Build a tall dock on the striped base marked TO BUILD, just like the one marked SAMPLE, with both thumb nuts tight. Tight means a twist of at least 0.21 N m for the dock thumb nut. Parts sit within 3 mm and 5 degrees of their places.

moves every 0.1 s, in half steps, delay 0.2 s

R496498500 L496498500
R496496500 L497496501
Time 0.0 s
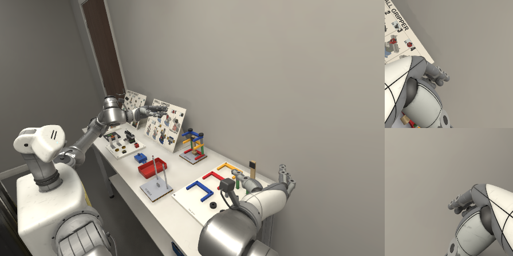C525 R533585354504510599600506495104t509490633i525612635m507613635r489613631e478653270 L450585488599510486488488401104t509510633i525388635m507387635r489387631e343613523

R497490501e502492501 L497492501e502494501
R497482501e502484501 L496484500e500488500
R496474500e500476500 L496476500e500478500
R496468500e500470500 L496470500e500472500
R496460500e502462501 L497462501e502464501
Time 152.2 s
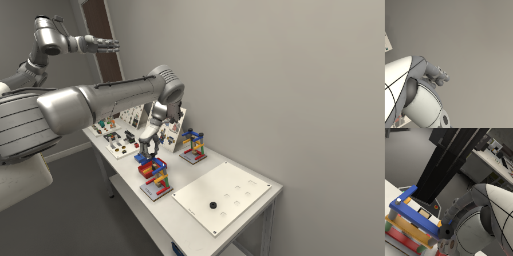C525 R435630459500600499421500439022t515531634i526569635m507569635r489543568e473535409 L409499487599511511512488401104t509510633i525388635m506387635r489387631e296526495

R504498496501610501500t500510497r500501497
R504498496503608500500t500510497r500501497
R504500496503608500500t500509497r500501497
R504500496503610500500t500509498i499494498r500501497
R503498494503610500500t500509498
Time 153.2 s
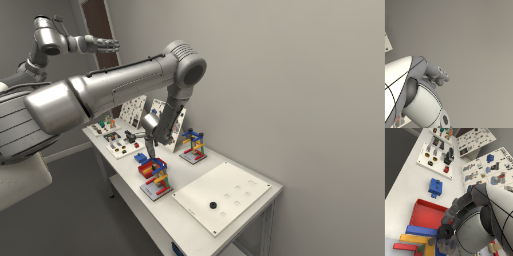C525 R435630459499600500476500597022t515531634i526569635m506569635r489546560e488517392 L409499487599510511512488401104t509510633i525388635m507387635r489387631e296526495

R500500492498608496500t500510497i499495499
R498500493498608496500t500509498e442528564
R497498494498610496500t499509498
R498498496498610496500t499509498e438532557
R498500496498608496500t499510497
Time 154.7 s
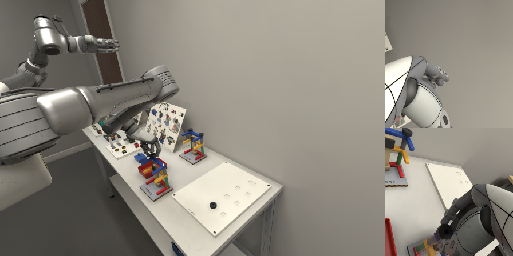C525 R435630459500600500599500484022t515530634i526569635m506567635r489546560e467535413 L409499487599511511512488401104t509510633i525388635m507387635r489387631e296526495

R498498496500454500500t500499500m500501500
R500498494500422500500t500499500i500501500m500501500e530476479
R500498494501402501500t499495500i500505500m500506500r500500501e538464470
R501498496501394501500i500507500m500510500r500498505
R501498496501392501500r500497507e558470447
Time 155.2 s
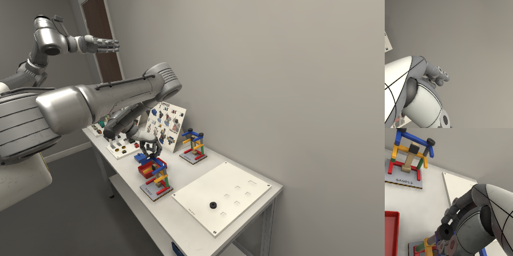C525 R435630459500600499598500519026t515528634i526571636m506569635r489546560e470532411 L409499487599510511512488401104t509510633i525388635m507387635r489387631e296527495

R501498496501394501500t500499500i500502500m501503500r500497507
R501498496500394503500r500499506e560476436
R503498497502394504500r500500504e556478435
R504498496502392504500
R504498496500392503500
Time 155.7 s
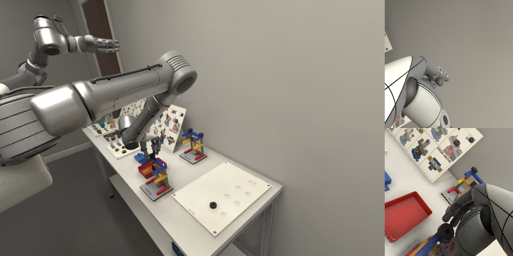C525 R435630459501600499540500591038t514524634i526577636m507578635r489543569e483524399 L409499487599511511512488401104t509510633i525388635m507387635r489387631e296527495

R504498498500394503500r500500501
R503498500500394503500
R501498499499394504500
R503498500499394504500e491522516
R500498500500394503500
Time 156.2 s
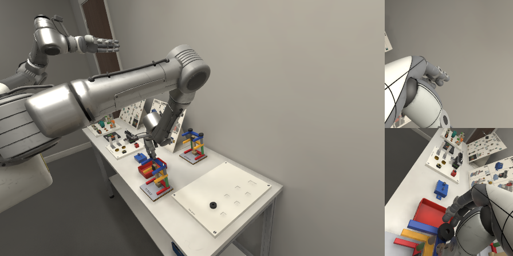C525 R435630459502600500447501585038t514524634i526577636m507578635r489543571e491521389 L409499487599511511512488401104t509510633i525388635m506387635r489387631e296527494

R500498500499394501500
R499494501497394500500
R499496501497394500500
R499496501497394500500
R497498500497394500500
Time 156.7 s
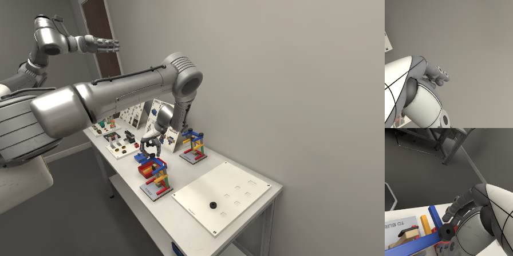C525 R435630459500600501400500503038t514524634i526577636m507578635r489543571e484527398 L409499487599511511512488401104t509510633i525388635m507387635r489387631e297527495

R497498500499394499500
R497498500499394499500e420530559 Le501504501
R497496500499394499500
R497498497500394497500
R497498497500416497500e448508531
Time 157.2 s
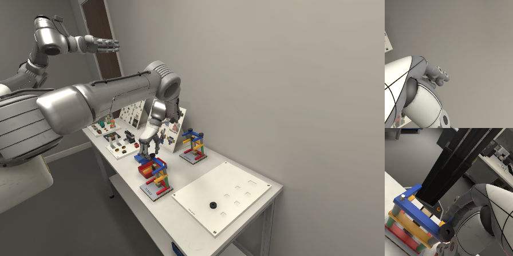C525 R435630459499600501441500419038t514524634i526577636m507578635r489543571e466533414 L409499487599511511512488401104t509510633i525388635m507387635r489387631e297527495

R499498499499458499500
hold
R501498499500500497500
hold
hold
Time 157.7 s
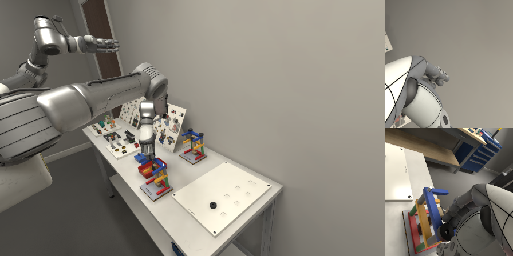C525 R435630460499600500495500400038t514524634i526577636m507578635r489543571e457533420 L409499487599510511512488401104t509510633i525388635m507387635r489387631e297527495

R497496497t501504500i500496500m500496500
Rt501506500i500494500m500495500
Ri500494500m500495500
Rt501505500i500494500m500495500
Rt501504500i500494500m500495500
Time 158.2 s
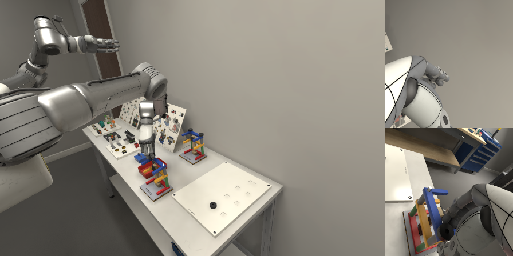C525 R435630460500600500494500400031t515527634i526574636m507574635r489543571e456533420 L409499487599510511512488401104t509510633i525388635m507387635r489387631e297527495

Rt501504500i500499500m500495500
Rt500502499i499497499m500499499
Rt501506498i499495498m499498498r500500498
Rt501510497i499492498m499496498r500500497
Rt501508498i499494498m500496499r500500497
R500496497501524501500t500507498r500500497
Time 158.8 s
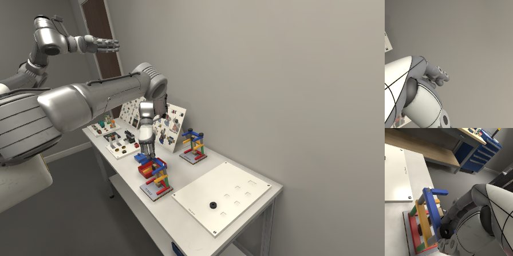C525 R435630460500600500494500400023t515531634i526570636m507570635r489543570e456533420 L409499487599510511512488401104t509510633i525388635m507387635r489387631e297527495

R500496497501566501500t500507498r500500497
R501496496500598500500t500508499r500500497
R501498496500608500500t500508498i499493498r500501497
R501498496501610501500t500510498r500501497
R501496496501612501500t500511497i499493498m500496498r500501497e582496436
